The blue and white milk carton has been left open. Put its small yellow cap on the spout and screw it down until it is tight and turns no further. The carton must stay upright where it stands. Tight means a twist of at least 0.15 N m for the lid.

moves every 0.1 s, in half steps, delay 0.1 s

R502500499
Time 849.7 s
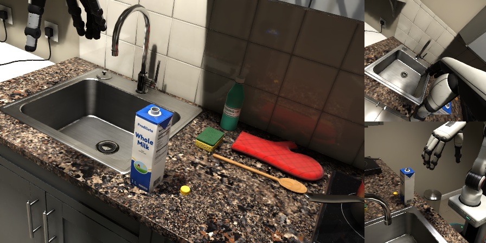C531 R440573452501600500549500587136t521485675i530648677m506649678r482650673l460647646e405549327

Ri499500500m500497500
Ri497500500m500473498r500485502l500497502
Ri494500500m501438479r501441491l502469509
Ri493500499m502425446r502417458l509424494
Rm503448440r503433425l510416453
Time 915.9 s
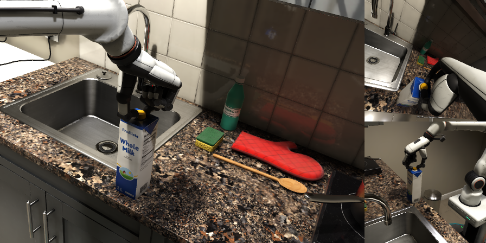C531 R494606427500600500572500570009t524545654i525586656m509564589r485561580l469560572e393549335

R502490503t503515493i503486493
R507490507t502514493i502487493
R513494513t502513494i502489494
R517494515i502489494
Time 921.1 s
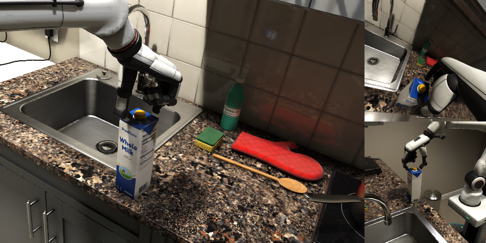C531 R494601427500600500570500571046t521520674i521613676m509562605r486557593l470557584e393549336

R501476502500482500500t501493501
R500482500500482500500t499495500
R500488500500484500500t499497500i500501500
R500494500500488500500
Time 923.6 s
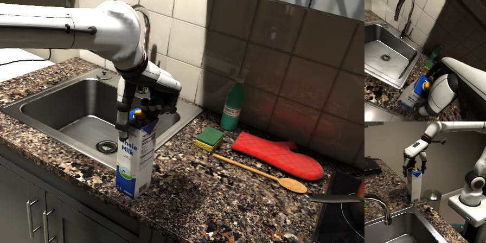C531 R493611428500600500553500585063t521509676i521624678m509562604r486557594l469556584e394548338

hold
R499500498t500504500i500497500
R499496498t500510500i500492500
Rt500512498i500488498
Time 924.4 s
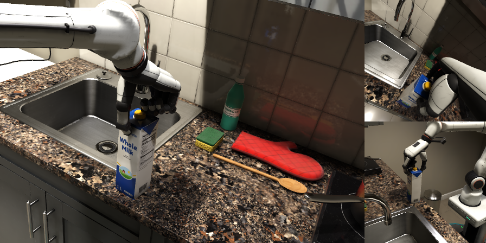C531 R493611428500600500553500585041t521523670i521609671m509562605r486557593l470556584e394548338

Rt501509506i502491506m500499495l501501496
Rt501513501i501487500m500500495r500500496l501501496
Rt501515499m500500495r500500496l501501496
Rt501515498i501487496m500500496r500501496
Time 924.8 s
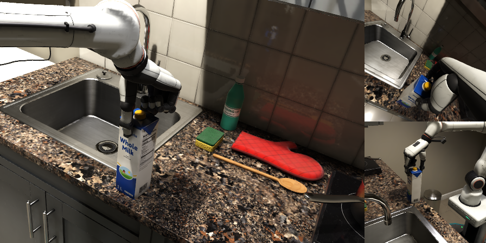C531 R493610428500600500553500584039t521524677i522607678m509562599r486557589l470557580e394548338

Rt502515498m500500496r500501496l500501497
Rm500500496r500501496l500501497
Rt502513498m500500496r500501496l500501497
R500498500m500500496r500501496l500501497
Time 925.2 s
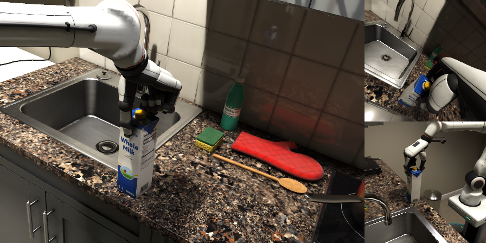C531 R493610428500600500553500584038t521525676i521607676m509562594r486558584l470558575e394548338

R500494500
R500488500m500502498r499502498l500501498
R500484500
R500480500
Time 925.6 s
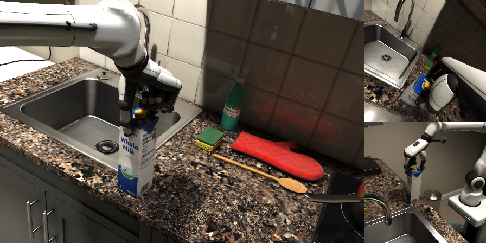C531 R493610428500600500553501585039t522525676i521607676m509563590r486559580l469559572e394548338

R500478500
hold
R499486498
hold
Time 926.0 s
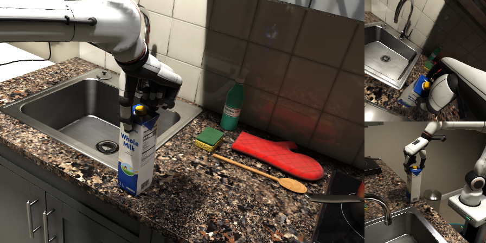C531 R493607428500600500553500585039t522525676i522607676m509563590r486560580l469560572e394548338

hold
R504494502
R508494504
R512494511
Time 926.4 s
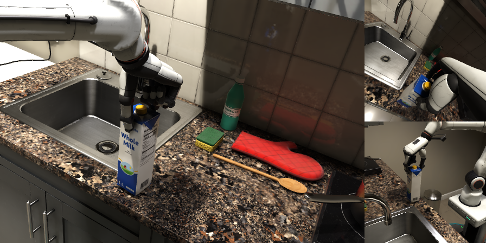C531 R494607428500600500553500585039t522525676i522607676m509563590r486560580l469560572e395548339

R516492513
R520494518
R522496519
R522498519
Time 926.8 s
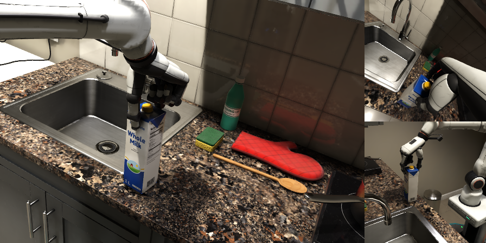C531 R497607432500600500553500585039t522525676i522607676m509563590r486560580l469560572e398547341

R518498517
R512500511
R509502506
R504502502
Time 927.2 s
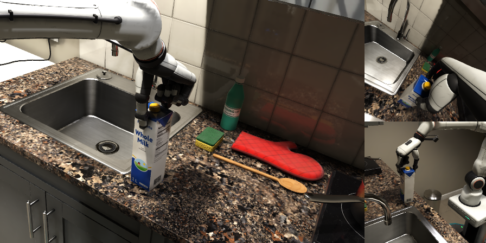C531 R501609435500600500553500585039t522525676i522607676m509563590r486560580l469560572e404547344

R500502500
R499504498
R499502498
hold
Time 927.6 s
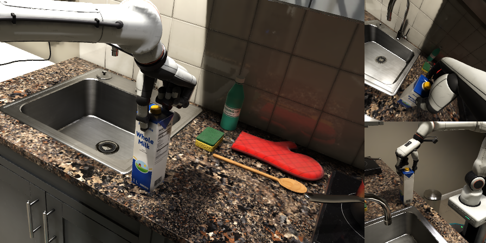C531 R502610435500600500553500585039t522525676i521607676m509563590r486560580l469560572e404547344

hold
R499502498t500507499i501494499
R499500498t500499500i500500501
Ri500501501
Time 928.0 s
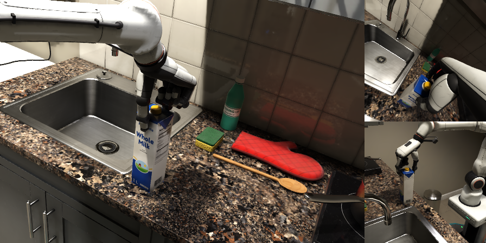C531 R502610435500600500553500585040t521525676i521609677m509563590r486560580l469560572e404547344

Rt500498500i500501501
Rt500498500i500501501
Rt500497501i500501501
R499498498t500490501i500509501m500499506r500500504l501498504
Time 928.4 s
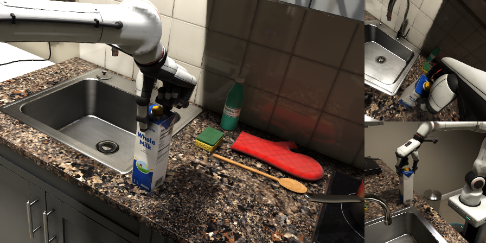C531 R502610435500600500553500585044t521523676i521612678m509563590r486560580l469560572e404547344

Rt500488500i500514500m500499508r500498505l500498504
Rt500490500i500511500m500500509r500496506l501497508
Ri500504499m500500508r500498507l500499505
Rm500499507r500500506l500500504
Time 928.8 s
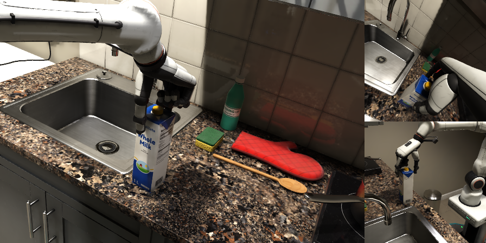C531 R502610435500600500553500585062t521510677i521625678m509563599r486557586l469556579e403547344

Rt500499500r500501505l500500502
R499498498r500500503l501500502
R499488498r500500503l501500502
R500474500l501500502
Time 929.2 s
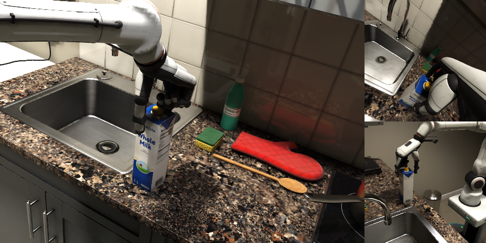C531 R501610435500600500553500585063t521509677i521625678m509561605r486557593l469556582e403547344

R500458500r500500501l500499502
R499446498
R495434496
R492430491l501500500
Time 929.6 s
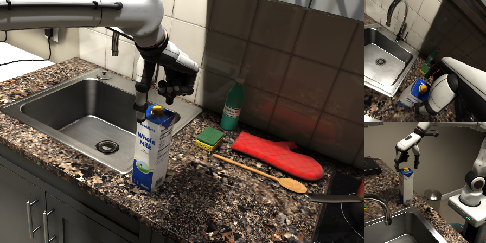C531 R501598435500600500554500584063t521509677i521625678m509561605r486557594l469556585e404547344

R484428484
R476434475
R466446467
R460460462
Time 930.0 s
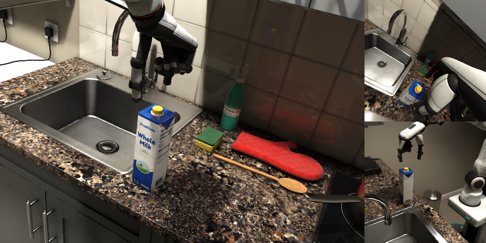C531 R497586431501600500554499584063t521509677i521625678m509561605r486557594l470556584e402547343

R460474462
R464484464
R471492471
R478494479498498501500
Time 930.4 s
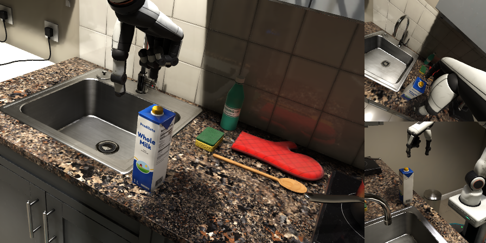C531 R489580423501600501554499584063t521509677i521625678m509561605r486557594l470556584e392549337

R488498489
hold
hold
hold
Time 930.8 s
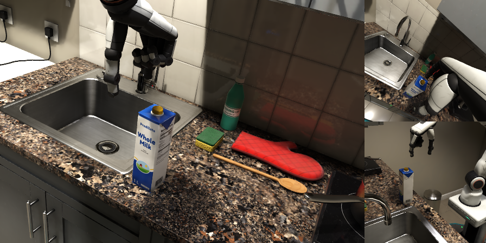C531 R487580421501600500553500585063t521509677i521625678m509561605r486557594l470556584e391549336

hold
hold
hold
hold
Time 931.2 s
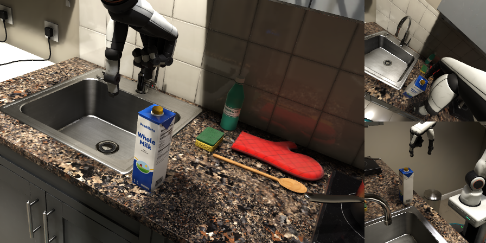C531 R487580421500600500553500585063t521509677i521625678m509561605r486557594l470556584e391549337

hold
hold
hold
hold
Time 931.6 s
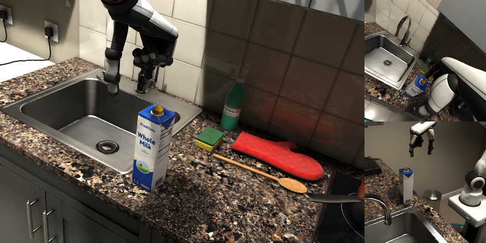C531 R487580421500600500553500585063t521509677i521625678m509561605r486557594l470556584e391549337

done
